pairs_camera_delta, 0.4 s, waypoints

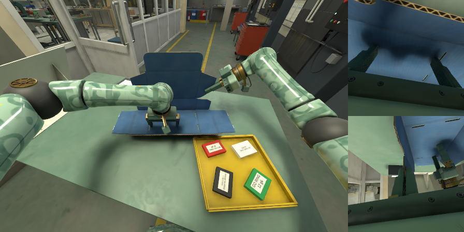R 157 -122 537, -75 37 55, -3 81 -59, 2. L -46 40 549, 0 49 87, -100 1 -1, 110. Base. Head 0 46. Camera 439, 0 -69 -72

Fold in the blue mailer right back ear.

R: position x=-3 y=-22 z=+21 rotation rx=-12.9 ry=+3.9 rz=+11.6 grip=-2 | L: position x=+0 y=+5 z=+6 rotation rx=-0.2 ry=+0.3 rz=-0.4 grip=-1 | base forward=+0 left=+0 turn_left=+0.0 | head pan=+0.1 tilt=+0.0
